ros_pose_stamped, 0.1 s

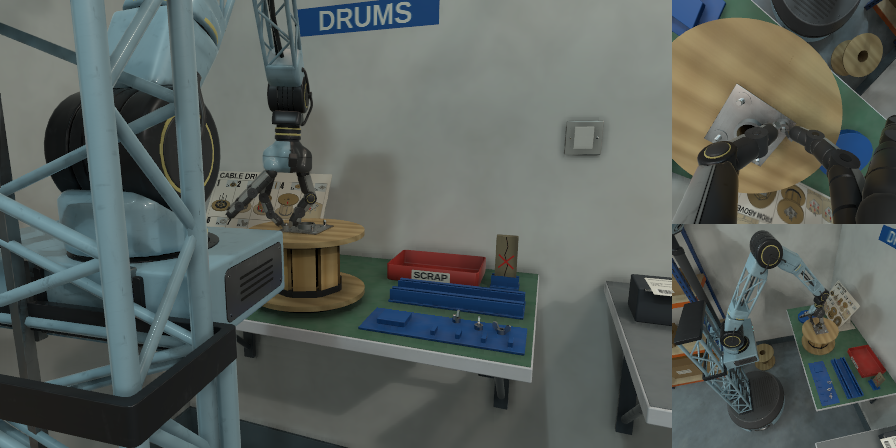R 646 84 1023, -3 5 -100, -46 88 5, 14, tips 0 -20 176, 30 124 157, 0 17 178, -30 125 157. Base. Camera -392 -372 1231, 93 30 -20, 30 -95 -1
pose: {position: {x: 0.6460, y: 0.0836, z: 1.0233}, orientation: {x: 0.239, y: -0.971, z: -0.026, w: 0.009}}
gripper: {position: 0.0136}
thumb: {thumb_x: 0.0000, thumb_y: -0.0200, thumb_z: 0.1763}
index: {index_x: 0.0303, index_y: 0.1243, index_z: 0.1574}
middle: {middle_x: 0.0000, middle_y: 0.0170, middle_z: 0.1781}
ring: {ring_x: -0.0303, ring_y: 0.1246, ring_z: 0.1572}
base: {forward: 0.0000, left: 0.0000, turn_left: 0.000}

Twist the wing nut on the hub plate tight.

pose: {position: {x: 0.6453, y: 0.0841, z: 1.0211}, orientation: {x: 0.119, y: -0.993, z: -0.027, w: 0.006}}
gripper: {position: 0.0108}
thumb: {thumb_x: 0.0000, thumb_y: -0.0170, thumb_z: 0.1753}
index: {index_x: 0.0303, index_y: 0.1243, index_z: 0.1575}
middle: {middle_x: 0.0000, middle_y: 0.0166, middle_z: 0.1785}
ring: {ring_x: -0.0303, ring_y: 0.1241, ring_z: 0.1578}
base: {forward: -0.0001, left: 0.0000, turn_left: 0.000}
